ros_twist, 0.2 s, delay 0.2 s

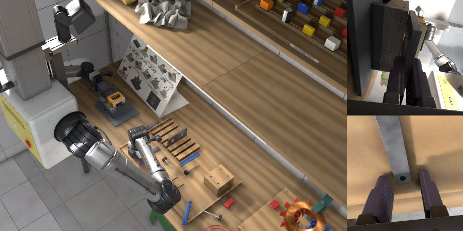R 317 -178 24, 0 0 -100, -7 -100 0, 36. L 445 259 68, -5 -100 -4, 0 -4 100, 8. Base. Camera -344 -1048 1544, 47 47 -74, 73 -68 3

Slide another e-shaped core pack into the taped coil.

right_twist: {linear: {x: 0.000, y: 0.000, z: 0.000}, angular: {x: 0.00, y: 0.00, z: 0.00}}
right_gripper: {position: 0.000}
left_twist: {linear: {x: 0.000, y: 0.000, z: 0.000}, angular: {x: 0.00, y: 0.00, z: 0.00}}
left_gripper: {position: 0.000}
cmd_vel: {linear: {x: 0.000, y: 0.000}, angular: {z: 0.00}}
